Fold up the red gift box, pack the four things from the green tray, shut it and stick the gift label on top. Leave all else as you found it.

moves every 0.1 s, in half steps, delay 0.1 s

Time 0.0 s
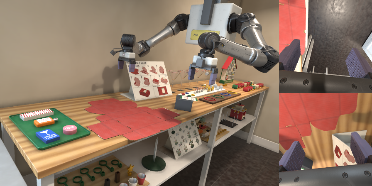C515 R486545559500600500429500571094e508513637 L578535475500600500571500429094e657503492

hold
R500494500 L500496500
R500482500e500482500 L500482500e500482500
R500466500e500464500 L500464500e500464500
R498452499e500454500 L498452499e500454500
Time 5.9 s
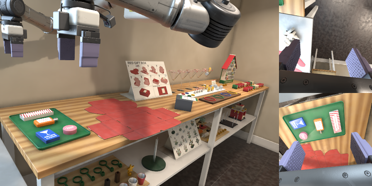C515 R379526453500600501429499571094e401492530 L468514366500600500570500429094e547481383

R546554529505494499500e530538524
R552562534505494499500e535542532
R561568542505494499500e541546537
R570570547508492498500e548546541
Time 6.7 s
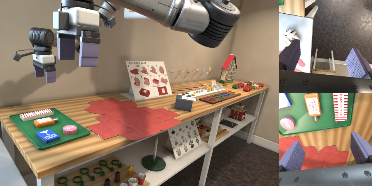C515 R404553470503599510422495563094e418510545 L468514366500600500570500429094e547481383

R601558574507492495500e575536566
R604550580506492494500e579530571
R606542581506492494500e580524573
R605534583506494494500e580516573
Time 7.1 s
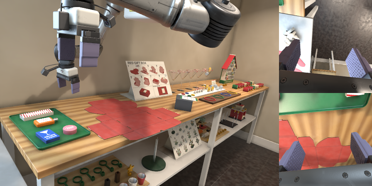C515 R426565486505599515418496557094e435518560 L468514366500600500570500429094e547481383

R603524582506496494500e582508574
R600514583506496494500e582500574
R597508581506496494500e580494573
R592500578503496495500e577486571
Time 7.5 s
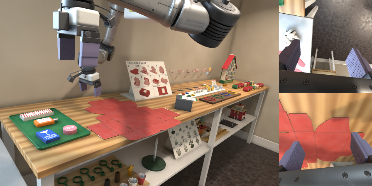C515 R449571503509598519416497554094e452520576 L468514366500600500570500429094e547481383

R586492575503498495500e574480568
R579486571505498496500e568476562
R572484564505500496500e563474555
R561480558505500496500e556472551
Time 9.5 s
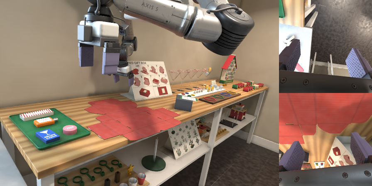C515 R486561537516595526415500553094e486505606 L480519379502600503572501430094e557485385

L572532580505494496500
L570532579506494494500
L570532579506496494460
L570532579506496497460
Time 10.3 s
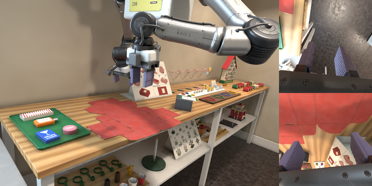C515 R486561537516595526415500553094e486505606 L510533413507599509576501436038e586489395

L568532578506494497466
L569530576505496496500
L568530578505496496500
L568532578505496496500
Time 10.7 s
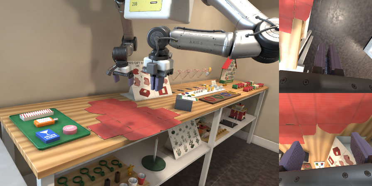C515 R486561537516595526415500553094e486505606 L525539430509599513579501438002e598487401

L568532578505496496500
L570530579505496496500e541486526
L570530579506496497500
L569532576506496497500
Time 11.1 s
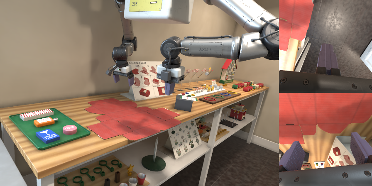C515 R486561537516595526415500553094e486505606 L540546447512598517581501441000e608485408

L568532578505494496500
L568530578505494496500
L568530578505496496500
L570530579505496496500
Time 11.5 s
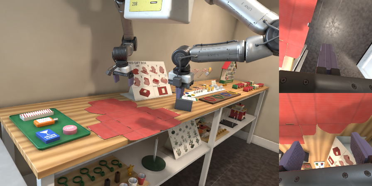C515 R486561537516595526415500553094e486505606 L555553463514597521583501444000e616483415

L568530578506496497500
L570532579506496497500
L565528572505496496500
L539516545
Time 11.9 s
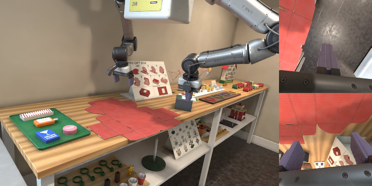C515 R486561537516595526415500553094e486505606 L570560480516595526585500447000e623482423

L512506516
hold
hold
hold
B500500497
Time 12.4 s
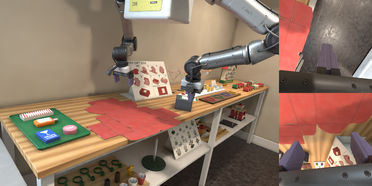C515 R486561537516595526415500553094e486505606 L574561484516595526585500447000e625482427

B500500492
B500500486
B500500480
B500500473
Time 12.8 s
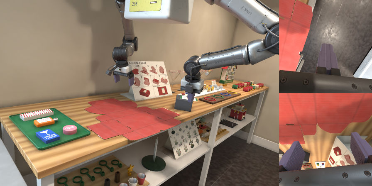C515 R487561538517595526416500555094e488505607 L573561483517595526584500445000e623482424

B500500468
B500500462
B500500457
B500500452
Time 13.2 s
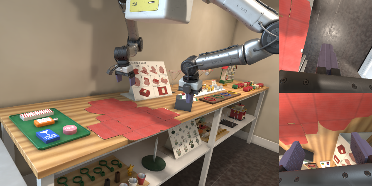C515 R489561541519595524422500562094e497505609 L570561478519595524578500438000e614482415

B500500448
B500500443
B500500438
B500500433
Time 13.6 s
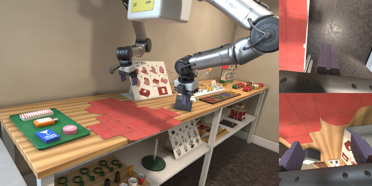C515 R494561545523595521432500574094e512505611 L564561470523595521568500426000e598482402

B500500430
B500500427
B500500424
B500500421
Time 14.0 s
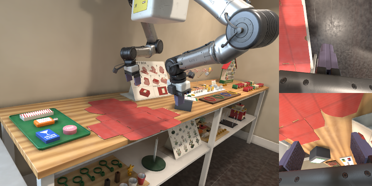C515 R501561550526595516449500586094e533505611 L554561462527595516551500414000e573482388

B500500419
B500500417
B500500415
B500500414
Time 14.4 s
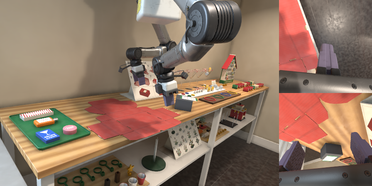C515 R511561553529595509471500596094e556505605 L541561455530595509529500404000e542482379

B500500414
B500500413
B500500413
B500500415
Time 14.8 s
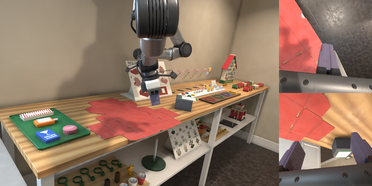C515 R522561554531595501497500600094e579505592 L525561452531595501503500400000e506482378

B500500416
B500500417
B500500419
B500500421
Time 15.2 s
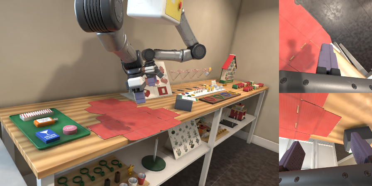C515 R532561552530595493522500598094e597505575 L510561452530595493478500402000e473482385

B500500424
B500500427
B500500430
B500500434
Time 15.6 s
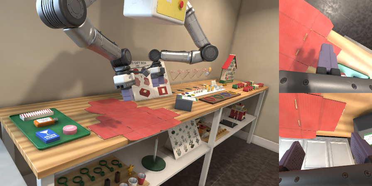C515 R541561548528595486544500590094e609505555 L496561456528595486456500410000e445482399

B500500438
B500500442
B500500446
B500500452
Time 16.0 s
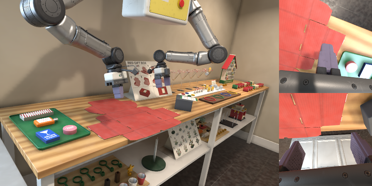C515 R547561544525595482560500580094e615505538 L486561461525595481440500420000e425482416

B500500458
B500500462
B500500468
B500500474
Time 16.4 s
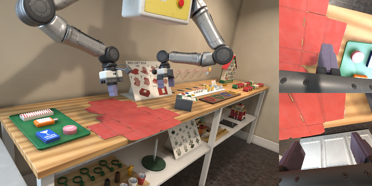C515 R551561540522595478570500571094e618505525 L479561466522595478430500429000e413482429

B500500480
B500500485
B500500491
hold
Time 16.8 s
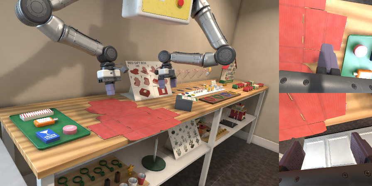C515 R553561538520595477575500567094e618505518 L477561469521595477425500433000e407482436

hold
R486524515505500505460 L485524511505498503500
R472548533508498510460 L470546522510498509500
R464556541509498512460 L464556531514498509500
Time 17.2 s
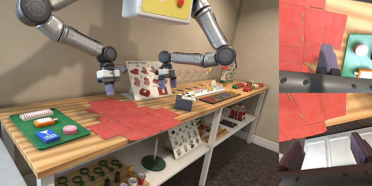C515 R552563538519596478575500566094e618506518 L475563470520596478425500433000e407482437

R464554539511498513500 L467556529514498509500
R465556537511498513460 L465556527512498509500
R467556537511498513460 L465554527512498511500
R466554539511498513460 L465554527514498511500
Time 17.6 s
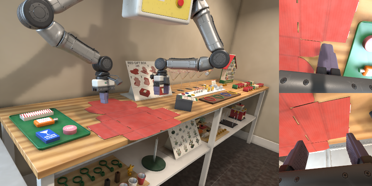C515 R544575547511598486574502568074e613511523 L468575476513598488426502432000e408485439

R467554537511498513460 L467554527514496509500
R467554536509498512460 L465554527512496509500
R470554532509498512460 L470552524512498509500
R478556524508498508462 L479556518509500506500
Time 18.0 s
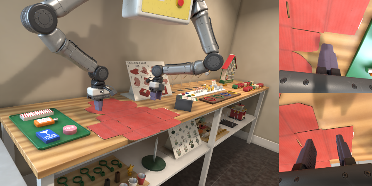C515 R537587555502600494573503569038e608515528 L460587482506600498428503431000e411489440

R486558515 L485558511505500503500e517528516
R492548508501500502500 L492550506e514526518
R497536503 L498538501e514520511
R502528499 L500528498e511516507
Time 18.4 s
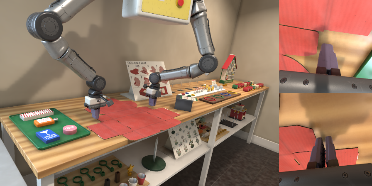C515 R534599559498600498572503569002e602518531 L457599485503600503428504431000e415495443

R500520498 L500518500e509510504
L500510500e505506503
Le503506503
hold
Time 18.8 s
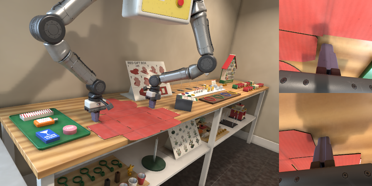C515 R534602559498600498572503569000e601518531 L457602485503600502428504431000e416496443

hold
R494504499 L502506500500498500500
R490500500498498501500 L504500501
R486500497 L507500506
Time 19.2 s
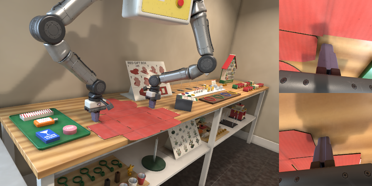C515 R534602559499600498572502569000e601519531 L457602485502600502428503431000e416497443

R485500493 L510500509
R488500491 L510500510
R493500494500500500500 L508498508
R497500497 L505492505502498499500
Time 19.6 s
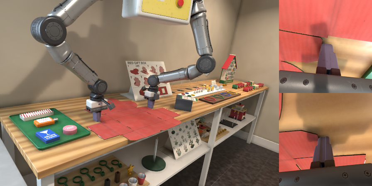C515 R531602558498600497571504570000e600519530 L459602486502600502428503430000e417498443

L506484508505498495500
L508474508508500492500
L510466510513500487500
L513464513516500483500
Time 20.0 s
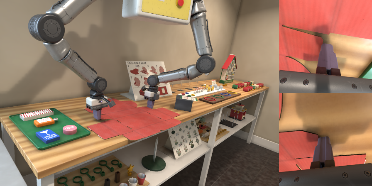C515 R531602558498600498571503570000e599519530 L459598487506600506429508430000e416496442

L518464519519500480500
L522466521521500478500
L525470524524500477500
L529478527521500478500
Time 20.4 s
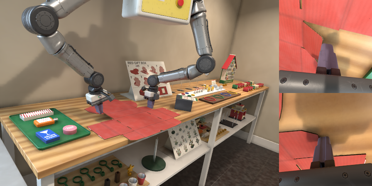C515 R531602558498600498571503570000e599519530 L462591489519596519431527433000e412490440

L528488529521500480500
L530498530518500484500
L530502530511500488500
L533498534495500503500e514530520
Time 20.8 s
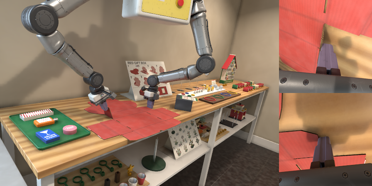C515 R531602557498600498571503570000e599519530 L468589495531590531436544437000e412489439

L540498542481500518500e531548528
L547508546476500525500e550564534
L543518543473500527500
L537530537473500527500
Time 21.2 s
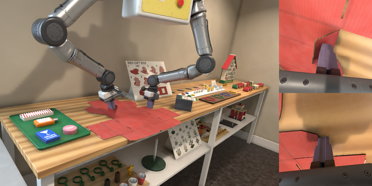C515 R531602557498600497571503570000e599519530 L476590504519596519431527433000e418499444

L528538529473500527500
L520542519477500521500
L512542511484500515500
L505532503492500508500
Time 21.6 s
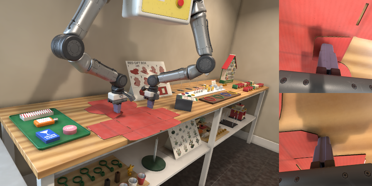C515 R531602557498600497571503570000e599519530 L482598509502600502429503430000e432512453

L502520500
R499492498500500502500
R497484497497500503500 L500514500
R495474495492500508500
